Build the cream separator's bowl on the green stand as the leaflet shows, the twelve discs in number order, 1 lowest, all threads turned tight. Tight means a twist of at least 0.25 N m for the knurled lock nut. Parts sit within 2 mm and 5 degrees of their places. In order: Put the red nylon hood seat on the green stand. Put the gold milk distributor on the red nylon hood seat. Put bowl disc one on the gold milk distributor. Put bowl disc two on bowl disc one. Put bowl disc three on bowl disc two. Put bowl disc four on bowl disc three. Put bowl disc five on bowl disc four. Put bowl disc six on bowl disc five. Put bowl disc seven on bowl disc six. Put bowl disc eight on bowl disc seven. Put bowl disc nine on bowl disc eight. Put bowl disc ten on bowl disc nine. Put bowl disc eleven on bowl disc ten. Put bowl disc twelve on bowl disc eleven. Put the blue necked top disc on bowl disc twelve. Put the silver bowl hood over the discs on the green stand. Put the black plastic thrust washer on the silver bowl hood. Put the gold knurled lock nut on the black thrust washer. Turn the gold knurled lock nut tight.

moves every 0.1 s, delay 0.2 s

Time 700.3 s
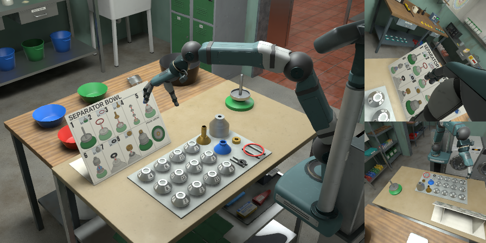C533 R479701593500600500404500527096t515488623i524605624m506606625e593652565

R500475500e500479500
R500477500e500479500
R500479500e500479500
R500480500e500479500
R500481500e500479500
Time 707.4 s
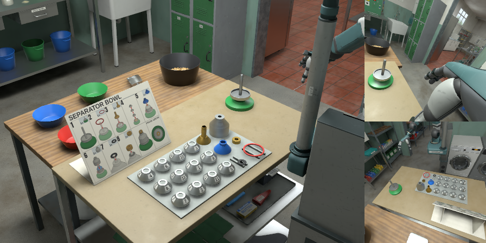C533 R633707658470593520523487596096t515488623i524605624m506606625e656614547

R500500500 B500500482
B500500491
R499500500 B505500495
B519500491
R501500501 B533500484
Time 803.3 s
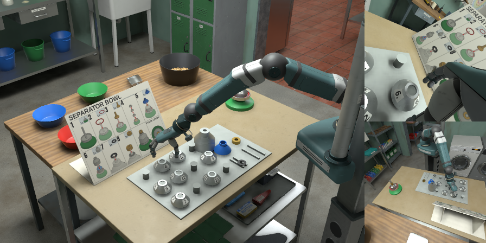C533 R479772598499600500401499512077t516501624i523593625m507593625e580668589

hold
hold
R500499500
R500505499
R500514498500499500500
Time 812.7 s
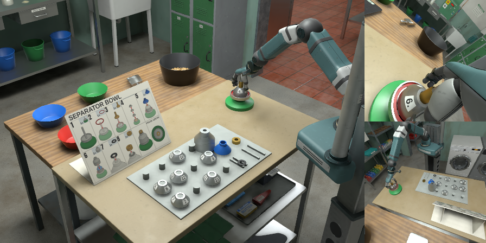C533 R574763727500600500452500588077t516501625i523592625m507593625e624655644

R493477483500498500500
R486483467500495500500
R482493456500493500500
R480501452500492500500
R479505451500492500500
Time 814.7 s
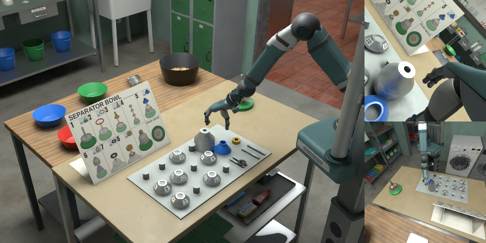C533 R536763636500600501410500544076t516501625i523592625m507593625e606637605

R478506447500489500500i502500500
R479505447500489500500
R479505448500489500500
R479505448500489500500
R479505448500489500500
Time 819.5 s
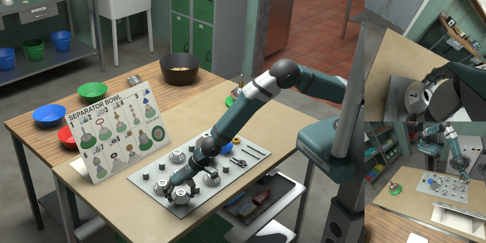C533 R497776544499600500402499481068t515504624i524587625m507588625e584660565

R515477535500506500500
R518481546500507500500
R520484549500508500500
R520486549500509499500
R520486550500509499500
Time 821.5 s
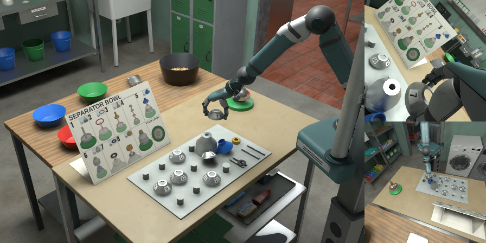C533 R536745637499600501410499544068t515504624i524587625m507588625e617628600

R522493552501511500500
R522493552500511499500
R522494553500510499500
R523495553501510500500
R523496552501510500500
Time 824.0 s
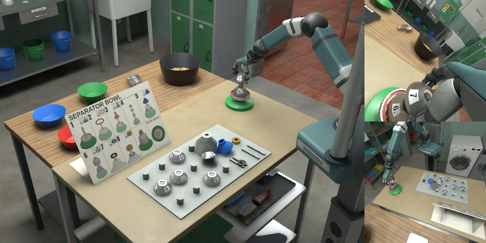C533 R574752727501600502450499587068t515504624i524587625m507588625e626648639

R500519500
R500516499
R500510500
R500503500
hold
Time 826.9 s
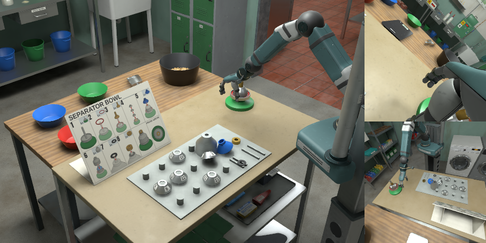C533 R554758691500600502432499573078t516500624i524593625m507593625e617642626

R478507449499491500500
R479508449500490500500
R480508448500490500500
R480508448499490501500
R481508448499490501500
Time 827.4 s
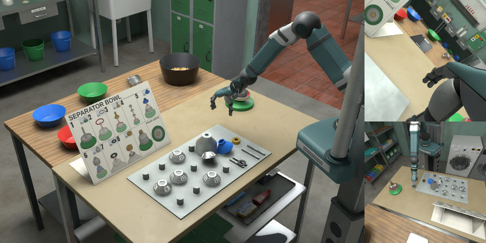C533 R543762664500600502420499560078t516500624i524593625m507593625e610640617

R482509448499490500500
R484509447499490500500
R485509447499489500500
R486510447500489500500
R486510447500489500500
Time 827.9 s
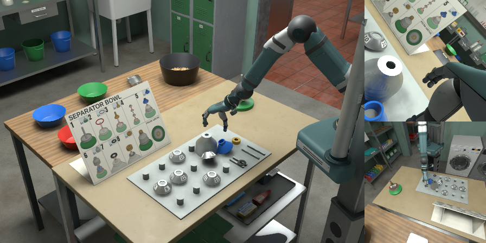C533 R535766640499600501411499546078t516500624i524593625m507593625e605640609

R487510447499490500500
R489512448499490500500t502503501i501496501
R491514455499492500500i502493502m500499500
R494515466499494499500t506506501i502491502
R498515480500496499500t508509502i503490502m500498500
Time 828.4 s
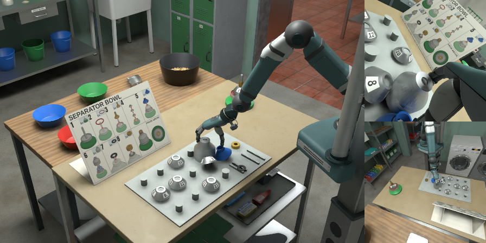C533 R527769613499600501404498527087t510495623i522599624m506594625e599641597

R500514490500498500500t511512502i503488502m501496500
R501514494t512513502i503487502
Rt513515502i503486502m502495500
Rt514516502i503485502
Rt515518502i503483502
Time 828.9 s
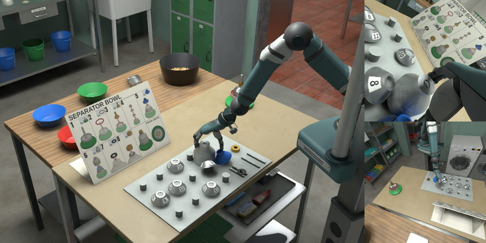C533 R527769610500600501403499524089t509493623i523599624m505595625e598641595

Rt516519501i503482501m502494500
Rt517520501i503481501
Rt517521501i502480501m501493500
Rt517522500
Rt517523500i501479502
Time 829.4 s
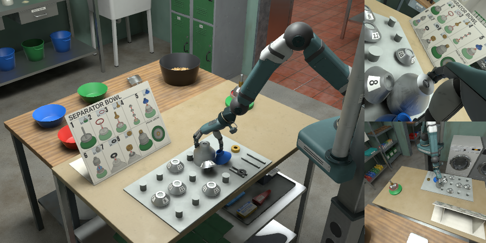C533 R527769610500600501403500524086t511495623i524598624m507595625e598641595

Rt517524499i501478501m500493500
Rt517524499i501477501
Ri501476501m500492500
Rt517524499i501475501
Rt517525499i500474501
Ri500473501
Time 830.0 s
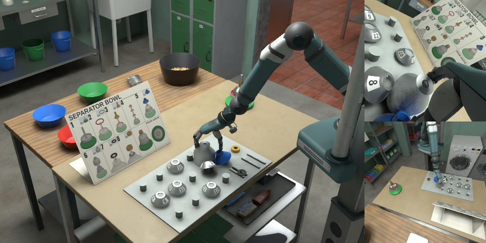C533 R527769609501600500403501523084t514497624i524598624m507594625e599641595

Ri500473501
Rt516526499i500472501
Rm500493500
Rt516527499i499471500
Ri499470500
Ri499469499
Rt516528499
Ri499468499
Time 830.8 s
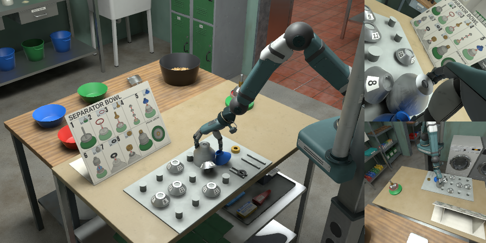C533 R526768609501600500403501523083t514496624i525597625m506592625e598641595

hold
Rt517529500i499468499
Rt517530499i498467498m500495500
hold
Rt517531500i498467498
Rt517532500i499466498m501496500
Rm501497500
hold
Ri498466497m501498500
Rm501499500
Rm501500500
Rt516534499
Ri499466497m500501500
Rt516535499m500501500
hold
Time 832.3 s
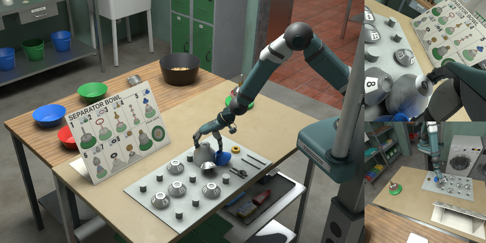C533 R526769609501600501403500523084t515494624i524594625m507592625e598641594

Rm500501500
Rt516535499m500501500
Ri499465497m500501500
Rt515536499
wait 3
Rt515537498
hold
hold
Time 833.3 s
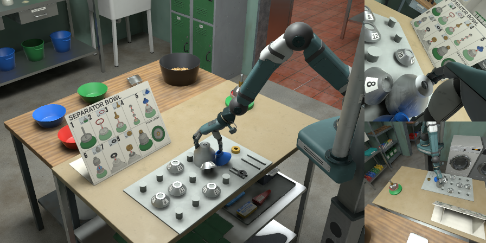C533 R526769609500600501403500523084t515494624i524594625m507592625e598641594

hold
Ri499464497
hold
hold
Rt514536498
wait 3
R504516498500501502500
hold
hold
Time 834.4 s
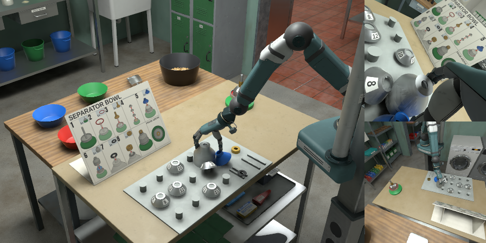C533 R526768609500600500403500523083t515495624i524595625m507592625e598641594

Rt514535498
Rt513535498
hold
hold
hold
hold
Rt512534499
hold
hold
hold
hold
Rt512534499
hold
hold
Rt511534499
hold
hold
Rt511533499
hold
hold
hold
hold
Rt510533499
hold
hold
hold
Rt510532500
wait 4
Rt509532500
hold
hold
hold
Rt509533500
R503515499
R502510502
R502503505500501501500
R502495504
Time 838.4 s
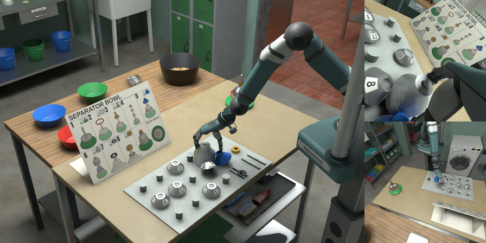C533 R526769609500600500403500524084t514494624i524594625m507592625e598641594

R502488502i497468496
R502480501t500503500i498486497
R500477500t497494500i499496499
R495473496500499500500t496489500i500505501
R492473491500498500500t496487500i501516503
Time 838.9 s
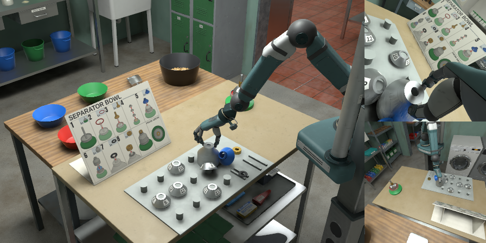C533 R526763610500600500403500525043t521520625i523565624m507592625e602637594

R490479490500497500500t497488499i501525502
R491487491t498491500i501522501
R494494494500499499500t499494499i501515499
Rt499497500
R500501499500500500500
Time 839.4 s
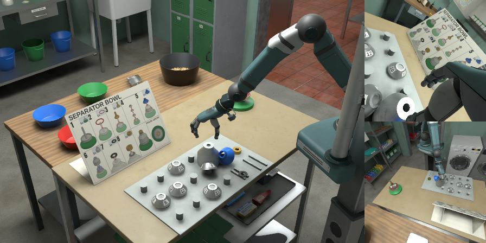C533 R522751606500600500402500521073t516502625i524588626m507592625e608632591

Ri500501500
R501501500t500505500i500494500m500495500
R505506499t500511500i500490500m500489500
R509513498t500511500i500494500
R509521498t500504500i500494500m500495500
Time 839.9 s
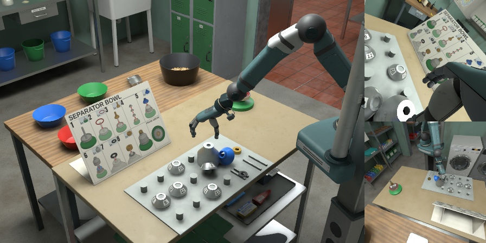C533 R522751605500600500402500521072t515503625i524590625m507590625e607632591

R507526499t500503500m500498500
R504523499t500501500i500498500m500499500
R501517500t500504500i500498500m500497500
R501510500t500500499m500499500
R500504500t500504500i500497500m500497500
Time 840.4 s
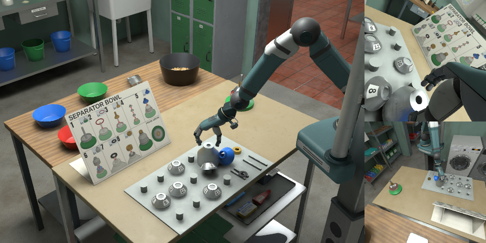C533 R526761605500600500402500521056t515511625i524582625m507582625e603636592

R500501500t500499500i500500501m500501500
Ri500501500
Rt500499500
hold
Rt500505500i500495500m500495500
hold
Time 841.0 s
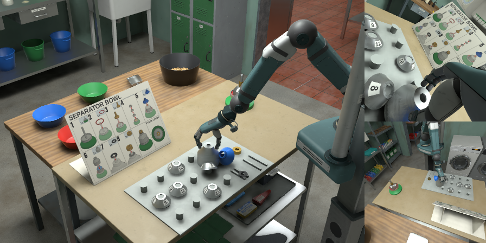C533 R526764605500600500402500521054t515512624i524581625m507581625e601637592

Rt500505500i500495500m500495500
Rt500504500i500495500m500495500
Rt500504500i500495500m500495500
Rt500504500i500495500m500495500
Rt500499500i500495500m500499500
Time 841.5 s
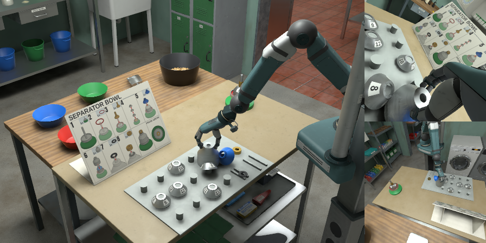C533 R526764605500600500402500521041t515518625i524575625m507574625e601637592

Rt500504499i500498499m500497499
Rt501519496i499492498m499491497
Rt502532491i498486497m499485495
Rt502526493i498488497m499488496
Rt502526493i498487497m500487496
R500499500
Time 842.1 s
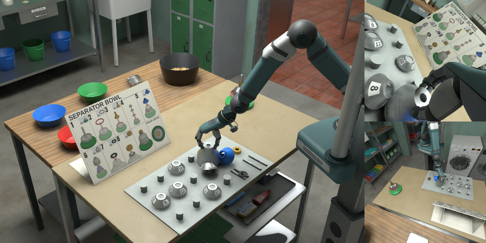C533 R526764605500600500402500521035t516521624i524571625m506572625e601637592

R500494500
R500489500
R500490500t502529491i499486496m499485495
R501495500t502532490i498484496m499483494
R501497500t503536487i498482495m499482493
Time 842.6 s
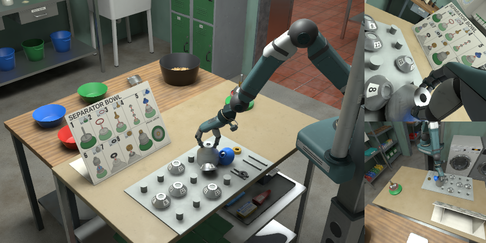C533 R526762605500600500402500521035t516521624i524571625m507572625e603636592

hold
hold
Rt503535488
R500498501
R498497509500502500500
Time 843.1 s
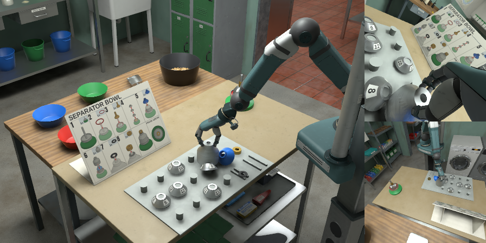C533 R526761605500600500402500521035t515521624i524571625m506572625e603636592

R497495519500504500500
R497494528500505500500
R501494534500507500500
R510495538500508500500
R519496541500509500500
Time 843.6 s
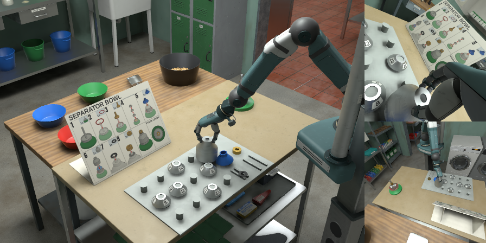C533 R524760613500600500404500527035t515521624i524570625m506572625e604636596

R526498542500510500500
R530500541500510500500
R527505534500508500500
R521509527501506500500
R512511516500504500500
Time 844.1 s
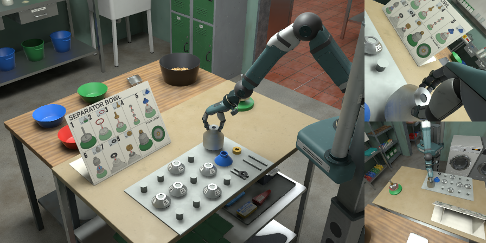C533 R536760634500600500410500544035t515521624i524570625m506572625e609634604

R505510507
R502506502
hold
hold
hold
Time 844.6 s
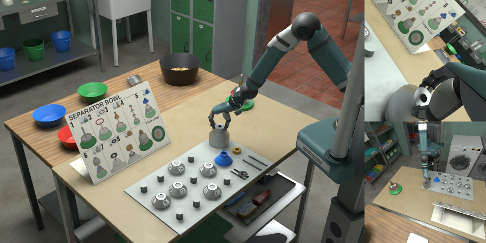C533 R540764639500600500412500548034t515521624i524570625m506572625e608636607

R500499500500500500500
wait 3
R500500500t503532490i498484496m500484494
Rt501515497i499493499m500492498
R500501500t500499500i500501500m500501500
Rt500497500i500503500m500503500
Rt500496500i500505500m500504500
Rt500489500i500512500m500512500
Ri500510500m500510500
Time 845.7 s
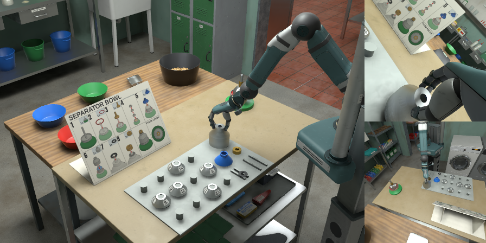C533 R540764639500600500412500548039t515519624i524572625m506573625e608636607

Rt501494500m500506500
Rt501499500
Ri499500500
Rt500501500
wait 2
R501491500
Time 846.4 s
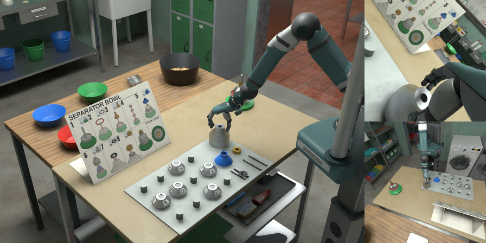C533 R540764639500600500412500548058t515510625i524583625m506583625e608637607

R500480499
R495479487500497500500
R487486470500493500500
R481497458499491500500
R478506452499490500500
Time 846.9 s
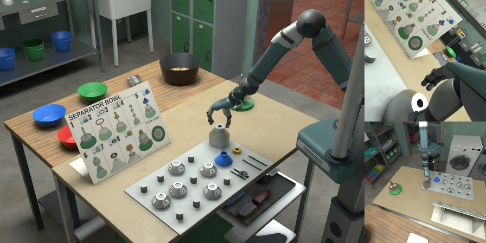C533 R538757634500600500410500544058t515510624i523583625m506583625e611632603

R477511450499490500500
R477512450499490501500
R477512449499490501500
R477512448499490500500
R477511448498491500500
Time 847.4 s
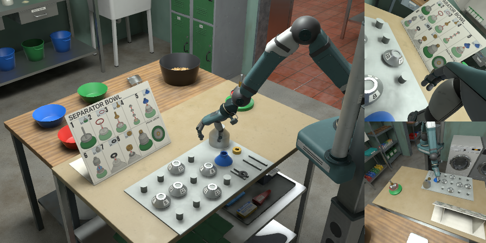C533 R526762608500600499403500526058t515510624i523583625m506583625e602637593

R478511449498491501500
R478511450499491501500
R479511451499491500500
R482509458499493500500
R487507468499495501500
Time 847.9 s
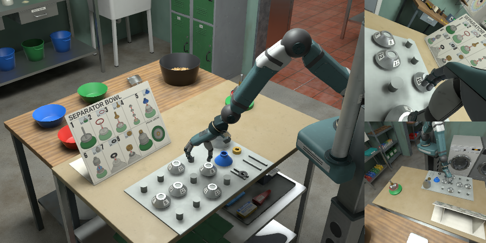C533 R515768585500600497401500511058t515510624i523583625m506583625e595642585

R493504481
hold
hold
R500499500500500500500
hold
